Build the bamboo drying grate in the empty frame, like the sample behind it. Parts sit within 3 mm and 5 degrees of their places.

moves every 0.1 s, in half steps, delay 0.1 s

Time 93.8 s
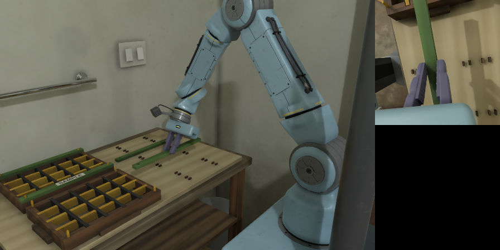C519 R482604478463583458426501567016e536499461

R451500403
R454500406
R455500407
R454498406
R454500406
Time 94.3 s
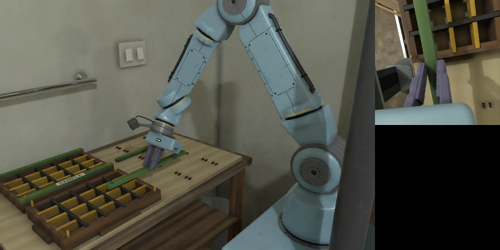C519 R469604452463583459426500567016e532496450

R454500406
R454500406
R455500410
R460504422
R470508437
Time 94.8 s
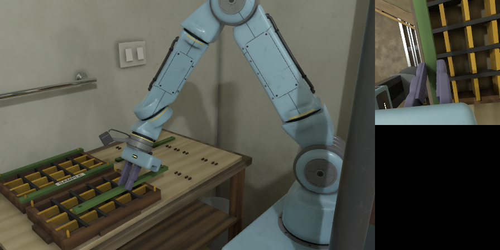C519 R457604427463583459426500567016e526496440

R481514463
R492518483
R499514496
hold
R500500500
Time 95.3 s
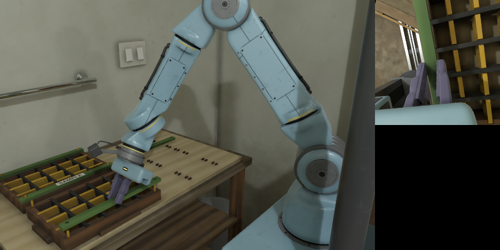C519 R454608420463583459426500567016e521499437

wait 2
R499504499
R497508497
R499510499
R500508500
R500508500
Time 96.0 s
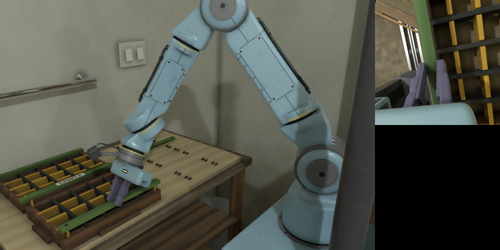C519 R454609419463583459426500567016e520500438

R500510500
R500510500
R500510500
R500510500
R501510501e493506501
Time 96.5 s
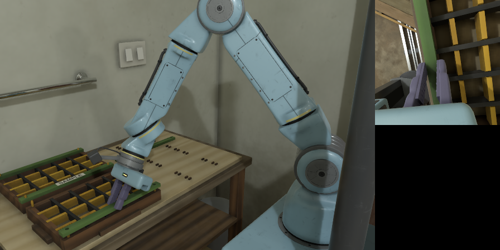C519 R454612419463583459426500567016e518501439

R501510501e493506501
R500510500e494506503
Re496504501
hold
hold
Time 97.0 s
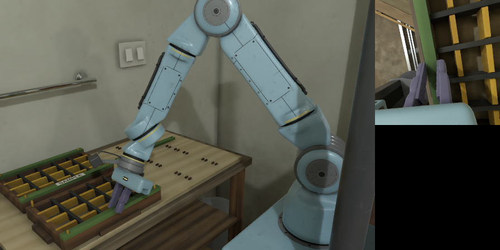C519 R454614419463583458426500567016e517502440

hold
R500502500501500501510
R500502500501500501507
R500502500500500500500
hold
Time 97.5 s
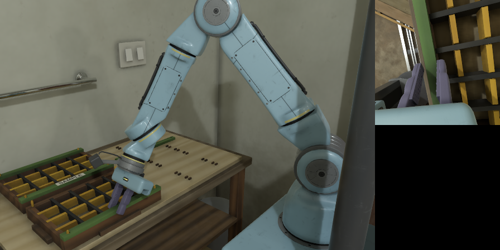C519 R454614419462583459426499567023e517502440

hold
hold
R497480503
R497460508500500500507
R501448533
R503450561
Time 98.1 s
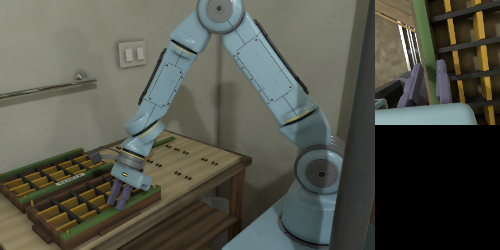C519 R453610420462583459426500567024e519500438

R507472588499500501500
R507490605
R507502610
R507502608499500501500
R508504609
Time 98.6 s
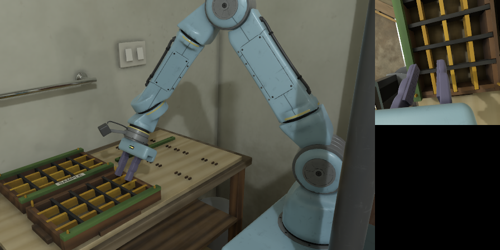C519 R455603444462582458426500567030e524499445

R507504610
R508502609499500501500
R508502609
R508502609
R508502609
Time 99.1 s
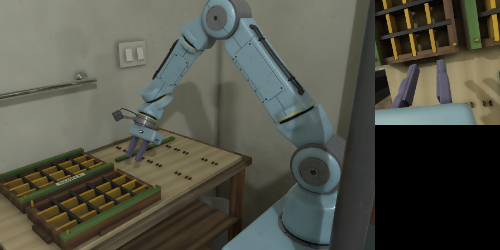C519 R456604474461581457426500567030e524506460

R507502608499500501500
R507502608
R508502609499500501500
R508502609
R508504609499502501500
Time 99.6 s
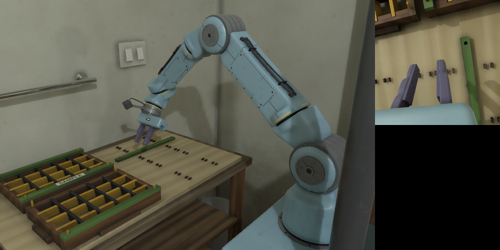C519 R458604504461581456426501567030e523517476

R507506605
R506520584500500503500
R503536558
R502538531
R500530511
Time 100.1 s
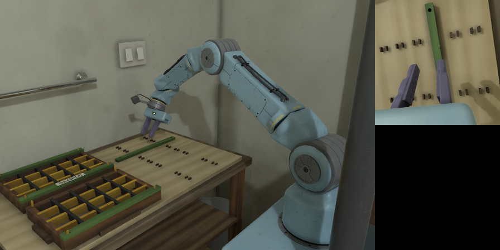C519 R460609528460580455426500567030e523534491

R499516501
hold
hold
hold
hold
R499512499
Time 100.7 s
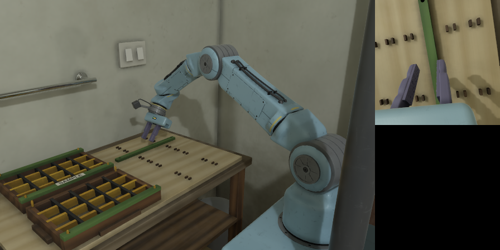C519 R460613529460580455426500567030e523537492

R500524497
R500532497499500499500
R500532497
R500528497
R501518499
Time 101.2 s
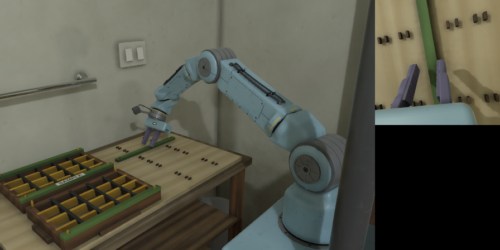C519 R460619529460580455426501567030e522540493

R501508499
hold
hold
R500500500500500500469
hold
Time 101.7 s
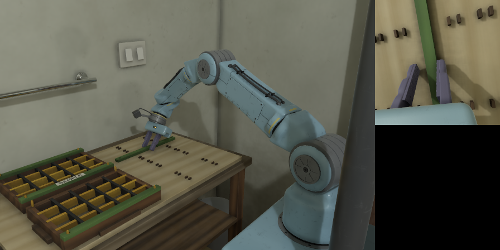C519 R460621529460580455426501567030e521541493

hold
hold
hold
hold
hold
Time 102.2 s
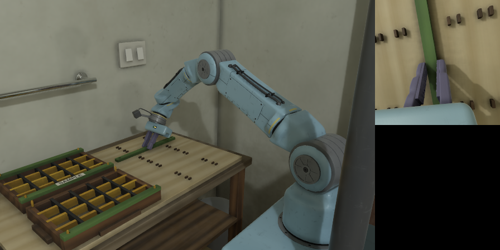C519 R460621529460580455426501567016e521541493

hold
R500484500
R500464500
R499440496
R495428489
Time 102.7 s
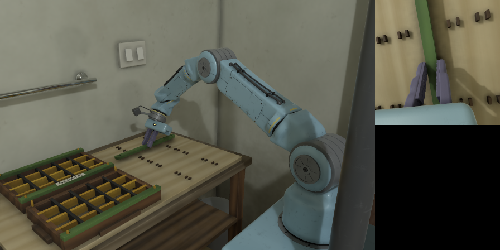C519 R460617529460580455426501567016e522539492

R481434463
R469454436
R458476416
R455494407
R454500406
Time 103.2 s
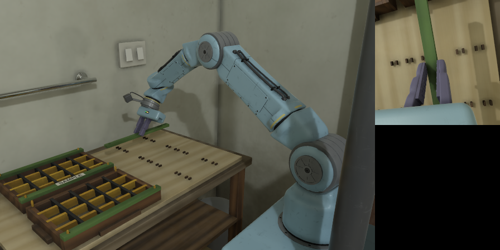C519 R454603516460580455426501567016e521526482

R454500406
R452500404
R454500406
R452498404
R454500406
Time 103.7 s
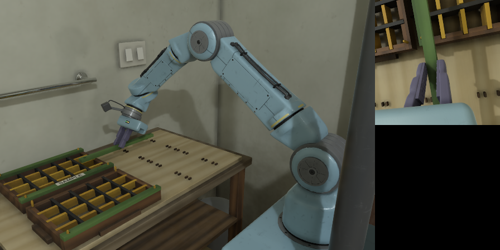C519 R442603492460580455426501567016e514519468

R454500406
R452500404
R454500406
R455500410
R462504420
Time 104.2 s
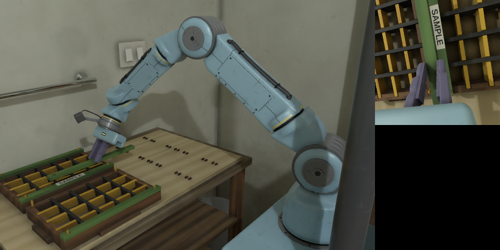C519 R430603466460580455426501567016e508516455

R471510439
R482518461
R492520483
R496514496
hold
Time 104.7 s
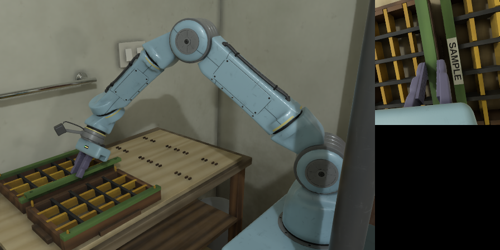C519 R422606449460580455426500567016e504517448

hold
hold
R500502500
R501506499
R500508497
R500508497
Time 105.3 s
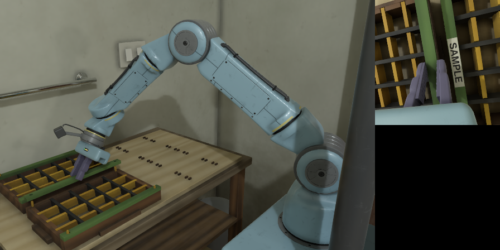C519 R422608449460580455426500567016e503518448

R500510500
R500510500
R500510500
R500510500
R500512500
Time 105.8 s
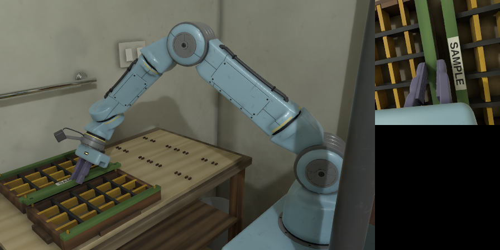C519 R422610449460580455426500567016e502519449

R500510500
R500510500
R500510500
R500508500
hold
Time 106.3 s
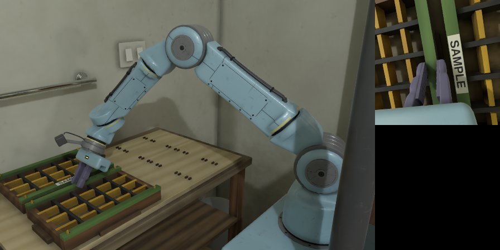C519 R422614449460580455426500567016e501521449

hold
R500500500
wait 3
R500500500500500500510
R500500500500500500507
hold
hold
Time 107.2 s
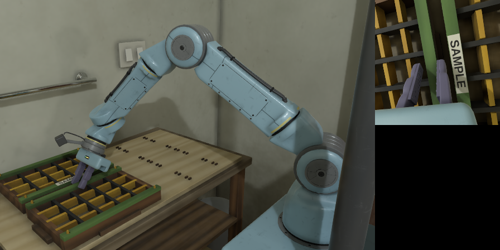C519 R422614449460580455426500567023e501521450

hold
hold
R499482501
R497462503500500500540
R507440502501500501540
R520428498500500500540
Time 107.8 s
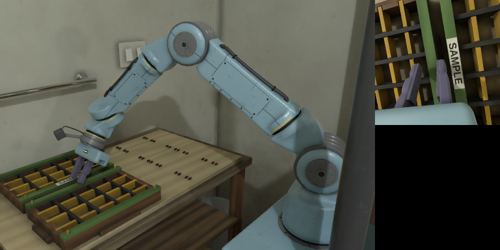C519 R421608449460580455426500567031e502519449

R537420492500500500535
R547426488
R550436488
R543446489
R531462492
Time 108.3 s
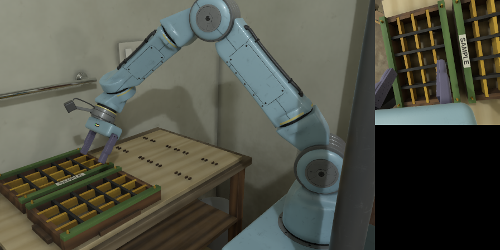C519 R432589447459580455426500567072e515505444

R520476495
R509488497
hold
hold
R500500500
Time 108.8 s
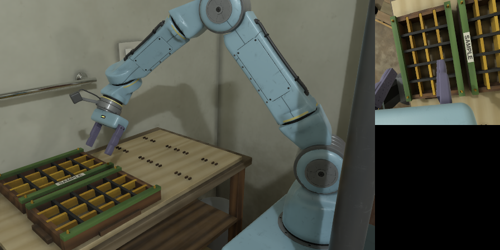C519 R436584446459580455426500567072e521500442

hold
hold
hold
hold
hold
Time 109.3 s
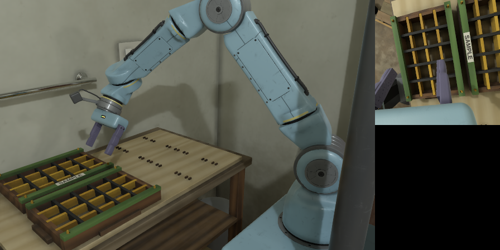C519 R436584446459580455426500567072e521500442

done
